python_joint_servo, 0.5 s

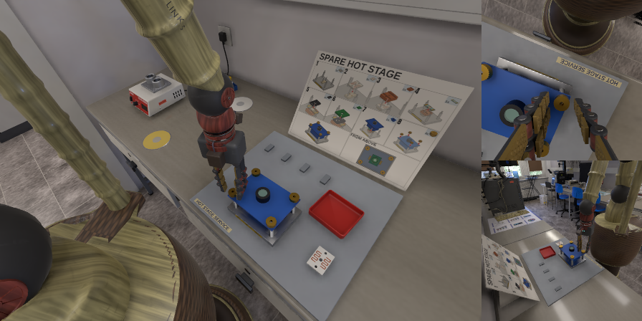R joints -68 4 34 122 -1 20 165, 168 339 121, 0 -1 -100, -100 9 -1, 38. Torso joints 250. Base. Camera 335 0 615, -25 64 -73, 96 25 -10
arm.servo_j([-1.189, 0.067, 0.598, 2.135, -0.022, 0.343, 2.873])
arm.gripper.move(0.038)
torso.move(0.250)
base.move(0.000, 0.000, 0.000)

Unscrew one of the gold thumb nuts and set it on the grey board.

arm.servo_j([-1.185, 0.087, 0.615, 2.127, -0.010, 0.313, 2.863])
